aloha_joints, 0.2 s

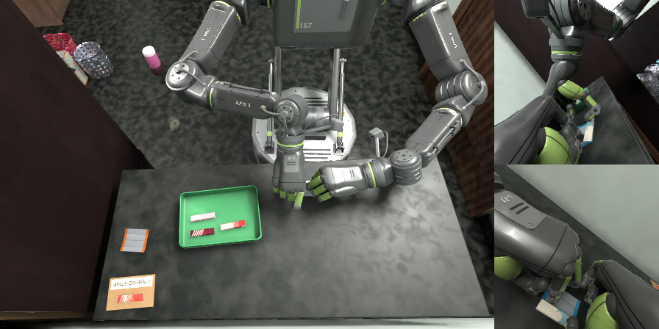R joints 76 29 -76 100 40 -82 68, 562 -70 785, 9 1 -100, 100 2 9, 28, tips 16 17 107, 16 77 107, 6 44 75, -10 40 66, -21 39 60. L joints 61 27 -62 77 122 -44 -63, 549 -31 789, 11 -59 -80, -14 79 -60, 0, tips 21 -44 80, 17 -48 124, 6 -43 74, -10 -40 67, -22 -39 60. Torso joints 238. Base. Camera 843 -110 1512, -44 -11 -89, -7 99 -9
[1.058, 0.478, -1.085, 1.338, 2.121, -0.766, -1.107, 0.00, 0.021, -0.044, 0.080, 0.017, -0.048, 0.124, 0.006, -0.043, 0.074, -0.010, -0.040, 0.067, -0.022, -0.039, 0.060, 1.324, 0.499, -1.334, 1.754, 0.700, -1.433, 1.195, 0.30, 0.016, 0.017, 0.107, 0.016, 0.077, 0.107, 0.006, 0.044, 0.075, -0.010, 0.040, 0.066, -0.021, 0.039, 0.060, 0.238, 0.000, 0.000, 0.000]

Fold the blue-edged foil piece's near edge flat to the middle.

[1.052, 0.477, -1.090, 1.331, 2.116, -0.768, -1.112, 0.00, 0.021, -0.045, 0.080, 0.017, -0.045, 0.123, 0.006, -0.043, 0.074, -0.010, -0.040, 0.066, -0.022, -0.039, 0.060, 1.324, 0.501, -1.357, 1.745, 0.694, -1.410, 1.207, 0.30, 0.016, 0.016, 0.107, 0.016, 0.077, 0.107, 0.006, 0.044, 0.075, -0.010, 0.040, 0.066, -0.021, 0.039, 0.059, 0.237, 0.000, 0.000, 0.000]
